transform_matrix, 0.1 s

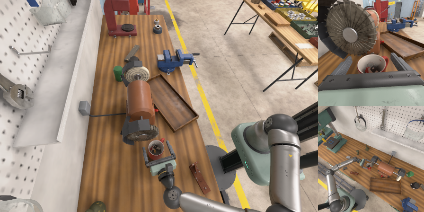R 610 -12 105, 16 -97 -19, -99 -16 -1, 110. Camera 675 210 802, -13 -54 -83, -99 14 7
matrix: 0.022 -0.987 0.160 0.610 -0.191 -0.161 -0.968 -0.012 0.981 -0.009 -0.192 0.105; gripper: 0.110

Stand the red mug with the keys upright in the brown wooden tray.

matrix: 0.014 -0.996 0.091 0.610 -0.298 -0.091 -0.950 -0.011 0.955 -0.014 -0.298 0.094
